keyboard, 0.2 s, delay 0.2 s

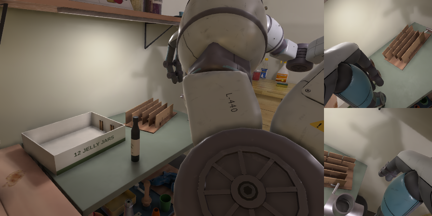R 214 135 986, 0 100 0, -66 0 75, 119, tips 21 -14 152, 30 130 154, 6 130 155. L 69 120 608, 0 100 0, 66 0 -75, 14, tips 21 -41 153, 30 -75 154, 6 -75 155. Base. Camera 408, 2 34 94, 100 -5 0

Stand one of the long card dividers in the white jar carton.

L> x1 B -16 -26 0.0
